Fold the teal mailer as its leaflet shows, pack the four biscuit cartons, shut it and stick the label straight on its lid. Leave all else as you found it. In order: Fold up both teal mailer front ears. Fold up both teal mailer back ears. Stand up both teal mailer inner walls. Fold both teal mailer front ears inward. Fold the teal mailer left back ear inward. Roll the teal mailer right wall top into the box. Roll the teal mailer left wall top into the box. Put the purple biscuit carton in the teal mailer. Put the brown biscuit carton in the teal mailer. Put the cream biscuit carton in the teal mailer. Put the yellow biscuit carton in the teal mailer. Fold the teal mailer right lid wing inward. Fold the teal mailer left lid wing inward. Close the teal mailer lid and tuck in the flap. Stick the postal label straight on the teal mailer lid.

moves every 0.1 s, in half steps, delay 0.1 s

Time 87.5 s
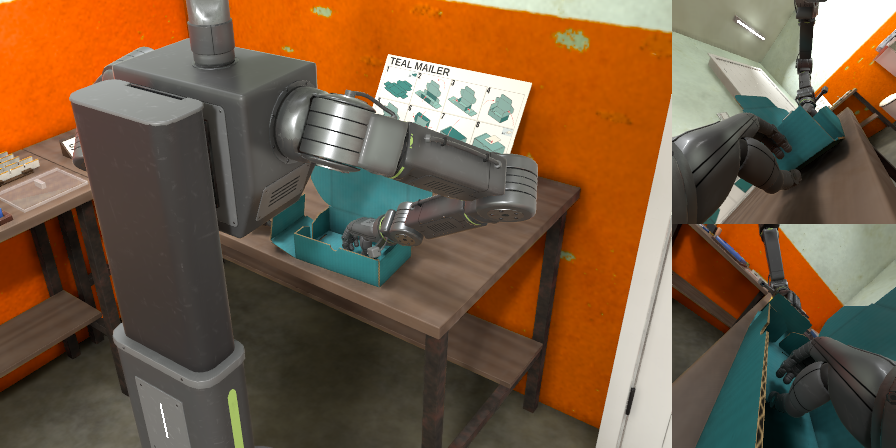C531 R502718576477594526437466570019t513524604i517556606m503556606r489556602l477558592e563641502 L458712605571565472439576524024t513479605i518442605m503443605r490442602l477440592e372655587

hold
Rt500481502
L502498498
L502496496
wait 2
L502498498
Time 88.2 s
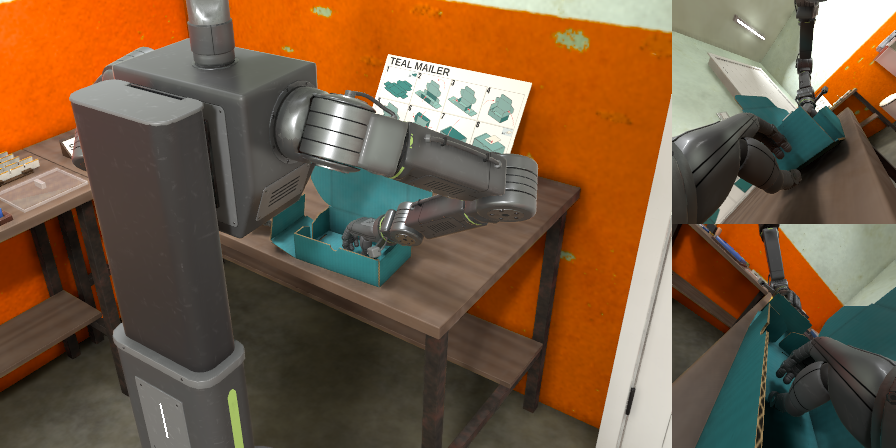C531 R502718576477594526437466570019t513524604i517556606m503556606r489556602l477558592e563641502 L459712605570565472439576524024t513479605i518442605m503443605r490442602l477440592e372655587

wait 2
L517504489500502498500
Rt499481502 L530506478498504496500e521528485
L540498471497506490500e526538476
L542486469493506485500e524540472
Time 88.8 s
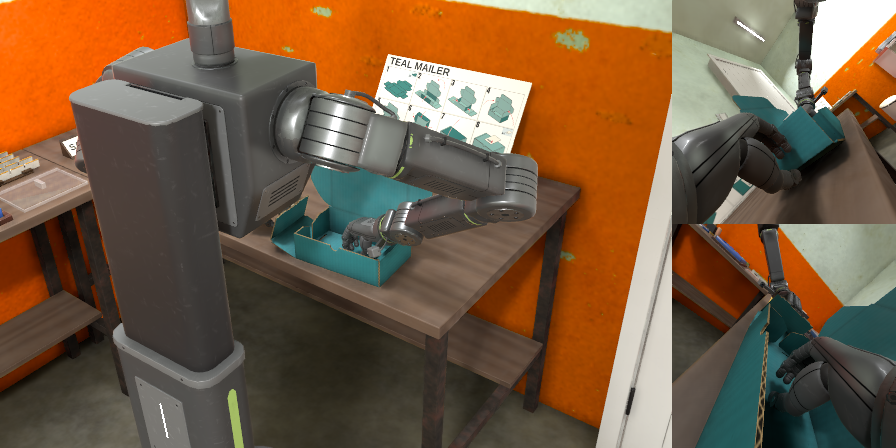C531 R502718576477594526437466570019t513524604i517556606m503556606r489556602l477558592e563641502 L462712603571563471441577524023t513479605i518443605m503443605r490442602l477440592e374658586

L542472471i500500501e514530475
L542462473e506520478
L546462473502500502500i500500501e499512480
L552468472503500508500e501510486
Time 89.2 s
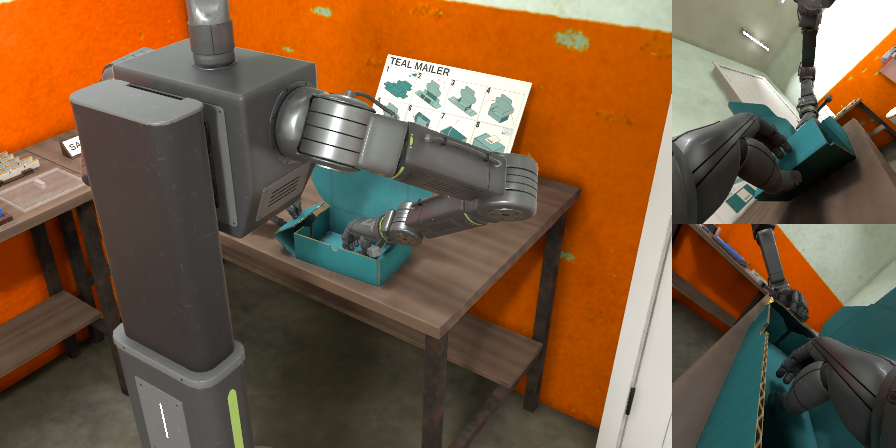C531 R502718576477594526437466570019t513524605i517556606m503556606r489556602l477558592e564641502 L469707598574560468445580524025t512480605i518442606m503443605r490442602l477440592e376662582

L558476472507502513500
L560484474509504519500i500500499
Rt500481501 L553492484514508525500
L543500491520510531500
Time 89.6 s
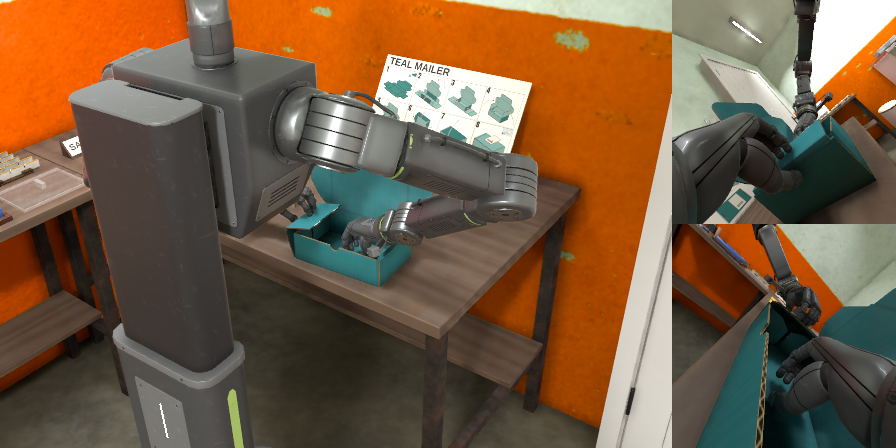C531 R502718576477594526437466570019t513524604i517556606m503556606r489556602l477558592e564641502 L478704594567568469438573528025t513480605i518443605m503443605r490442602l477440592e377662583

L528506496528510530500
L516510495536510527500t499498499
L509514493543508519500
L505516490547506513500t498499499
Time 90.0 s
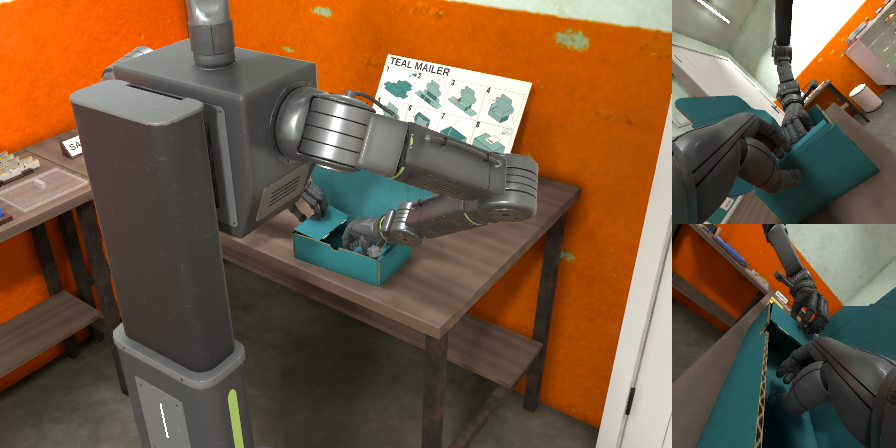C531 R502718576477594526437466570019t513524604i517556606m503556606r489556602l477558592e564641502 L481706594553582480430556544023t513478604i518442605m503443605r490442602l477440592e378657590

Rt499480501 L505518488549504510500
L503520488550502508500t500498500i500501500r500504500l500505500
L503522488550500506500t502494500i500503500m500501500r500505500
L501522488550498506500e495478516
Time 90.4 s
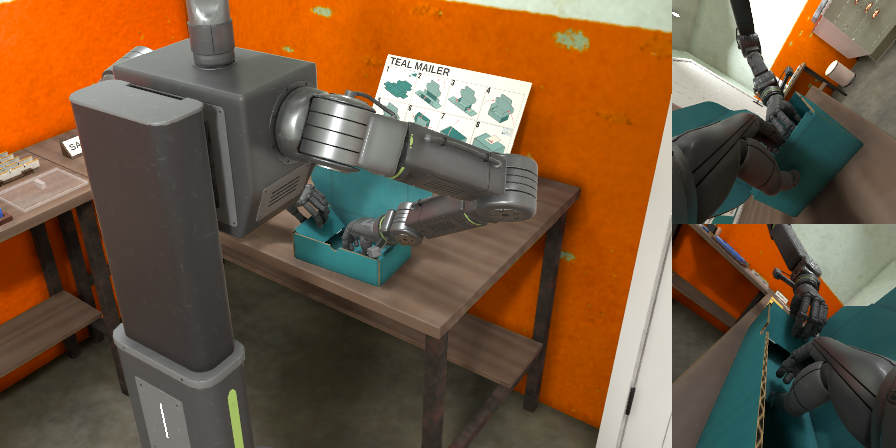C531 R502718576477594526437466570019t513524604i517556606m503556606r489556602l477558592e563641502 L481709593549587503428538558022t512477604i518442605m503443605r490445603l477444592e377654592

L503524488544496503500t502495499i500504499m500502500l500502500e497482514
L503522490538494503500t502494499i500504499e499492508
Rt500481501 L503520492528494500500t503492498i500505499m500502499r500501500l500502500e498504496
L502516494520496499500t503491498m500502499e499510490
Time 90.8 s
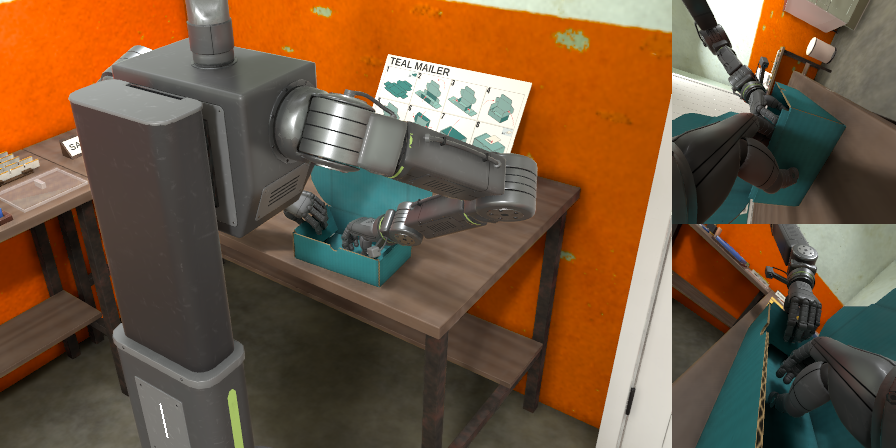C531 R502718576477594526437466570020t513524604i517556606m503556606r489556602l477558592e563641502 L481712593547585524426523563017t511475603i518445604m503445605r490447602l477446592e376652594

L502514496514496499500t504491498r500501500e499512488
L502514496510498501500t504490498i500505499m500502500
L502516498508498501500t505489498i500506499
Rt500482502 L502516498506498500500t505488497
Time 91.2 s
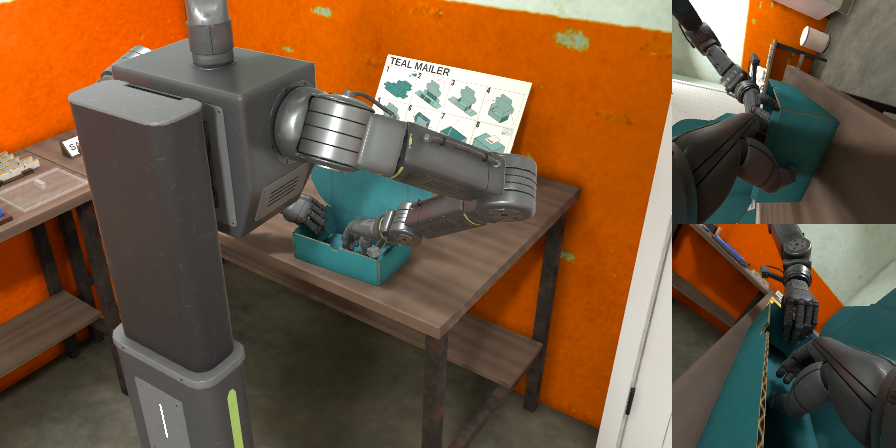C531 R502718576477594526437466570020t512523603i517556606m503556606r489556602l477558592e563641502 L480713593548582531425519564015t511473603i518445605m503447604r490448602l477447592e375653592

L502518498506498500500t505488496i500507498m500502499
L502520498508498501500t506487496i499508498
L502520500508498503500t504486495i500508498
Rt501482502 L502520500508496503500
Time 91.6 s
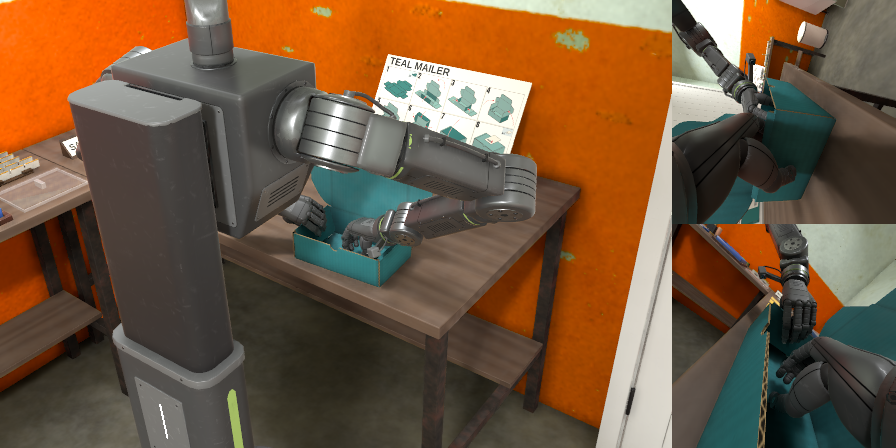C531 R502718576477594526437466570019t512524604i517556606m503556606r489556602l477558592e563641502 L480714593548580536425517564013t510472602i517446604m503447604r490448602l477447592e374654590

L504522502506496502500t504485495i500509498m501503499
L504522502506496502500
L504522502508496503500t506484494i500509497
L506522500510496503500
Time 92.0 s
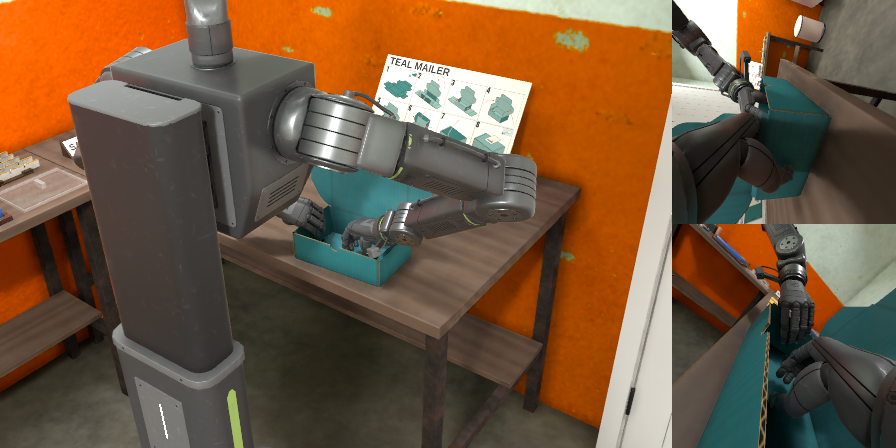C531 R502718576477594526437466570019t512524604i517556606m503556606r489556602l477558592e563641502 L480714594548578540423515563009t508469601i517447604m504447604r490448603l477447592e374656587

L506522500512496503500t506484494i500510497m500503499r500504499
L506524500514494503500t506483494m500504499
Rt502483503 L506526498516490503500t507482493i500510497r500503499
L506526498518488505500
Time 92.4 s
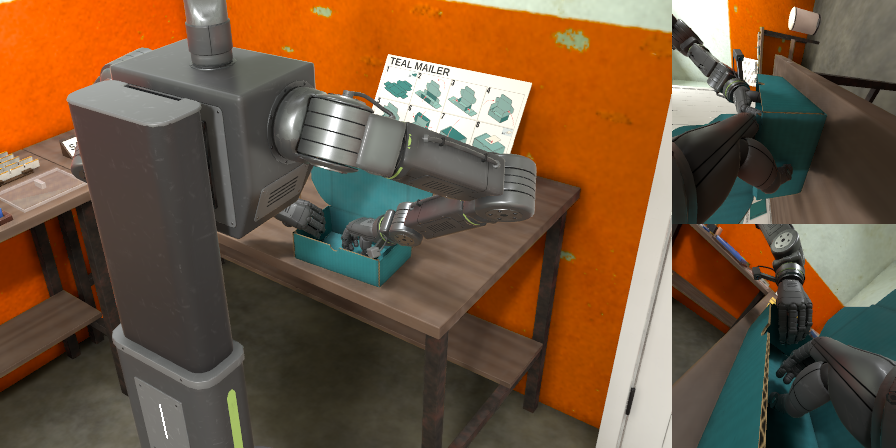C531 R502718576478594526437466570020t512524604i517556606m503556606r489556602l477558592e563641502 L480715594547575547422510561007t508468601i517449603m504448603r489449602l477447592e373660581

Rt503483502 L508528499518488505500t508480492i500510497r500501499
L508528501516488507500t508479491m500503499
L506526500512492507500
Lr500502499
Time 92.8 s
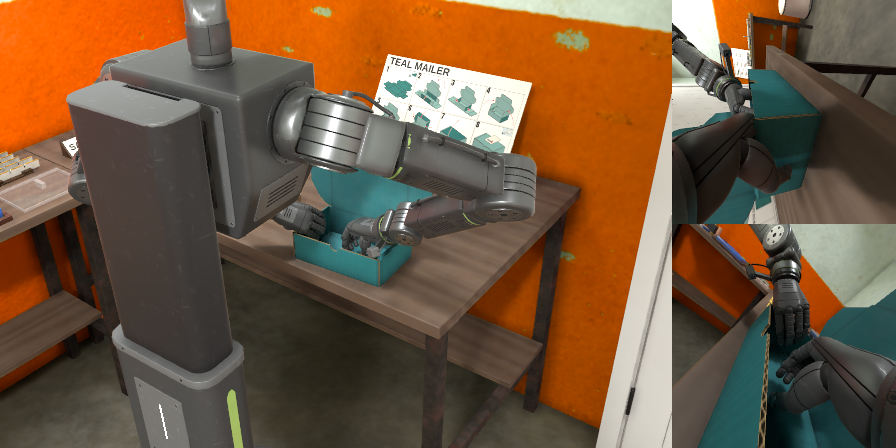C531 R502718576478594526437466570019t512524605i517556606m503556606r489556602l477558592e563641502 L480715594542571557418503557004t507468601i518452603m504450603r489450602l477447592e373666572

Rt504482501
L506524502502498502500
R504512498t504482501
Lr501502500
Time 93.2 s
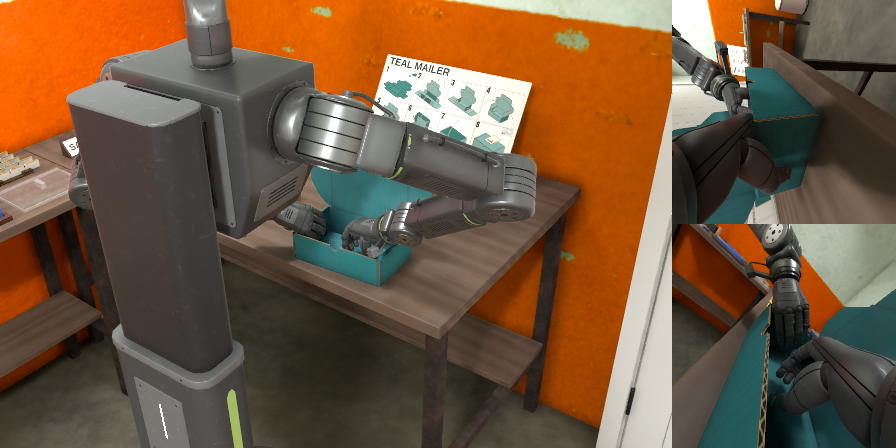C531 R502718576478594526437466570019t512524604i517556606m503556606r489556602l477558592e563641502 L480715594541571557417502556004t506468601i518452603m504450603r489450601l477447592e373667571

Lt508483494i499505498m500501500
Rt504482501 L506526502504498502500t508486495i499503499m500499500r500501500
L506530502506496504500t508488497i500502500r500499500
L506532502508494505500t508490497i500501500
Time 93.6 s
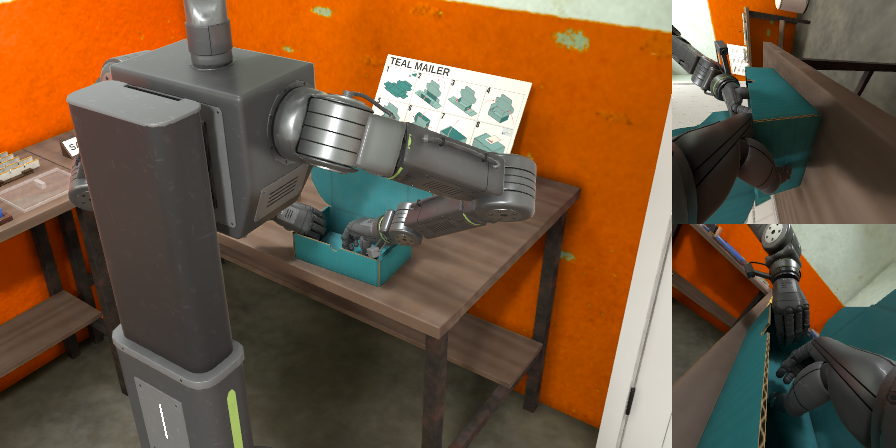C531 R502718576478594526437466570019t512524604i517556606m503556606r489556602l477558592e563641502 L480716594540571558417502556005t507469601i517452603m504450603r490450602l477447592e373667570

L506532500t507490498m500499501
Rt504482502 L506530502508496503500t507490498i500501500r500501500
L504530502506496502500t507491498
Rt504483502 L504528502i501500500
